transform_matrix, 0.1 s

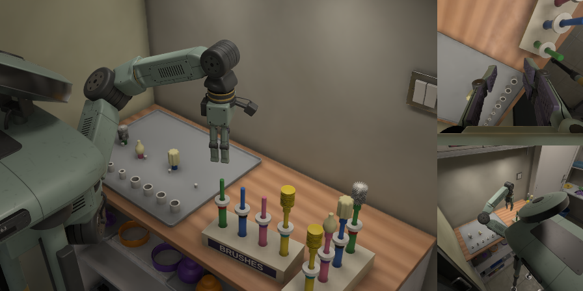R 582 -126 214, 0 -1 -100, -88 -47 0, 44. Base. Camera -240 -874 993, 60 56 -57, 67 -74 -2
matrix: 0.468 -0.884 0.003 0.582 -0.883 -0.468 -0.006 -0.126 0.007 0.000 -1.000 0.214; gripper: 0.044
base: 0.000 0.000 0.000

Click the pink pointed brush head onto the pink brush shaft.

matrix: 0.469 -0.883 0.001 0.594 -0.883 -0.469 -0.001 -0.073 0.002 -0.001 -1.000 0.197
